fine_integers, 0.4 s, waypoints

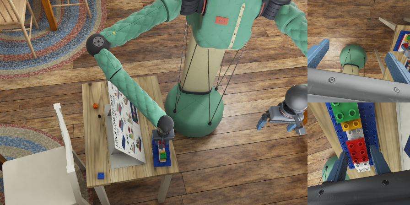R 715 -337 76, 0 0 -100, 11 -99 0, 44. L 837 76 523, 0 0 -100, 0 -100 0, 110. Base. Camera 1369 -428 1467, -55 2 -84, -3 100 5
71456,-33750,7564,31368,1665,-18,4365,83742,7622,52333,-31387,-3,45,11000,0,0,0

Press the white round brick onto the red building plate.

71401,-33715,12474,31366,1665,-1,4365,83628,7660,52409,-31385,-5,18,11000,0,-5,-5
